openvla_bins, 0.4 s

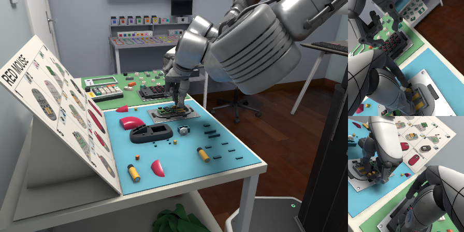R 2 -137 961, -14 94 33, -76 11 -64, 21, tips 15 25 122, 17 77 124, 7 47 81, -11 43 72. L 12 -37 865, -7 94 34, 33 34 -88, 3, tips 17 -37 122, 19 -65 124, 7 -47 78, -10 -44 68. Base. Camera 363, 0 -90 -44

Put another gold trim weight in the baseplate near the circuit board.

128 128 128 128 128 128 50 128 128 128 128 128 128 128 128 128 128 128 128 128 122 126 128 128 128 7 128 128 128 127 128 128 128 128 129 128 128 129 128 128 128
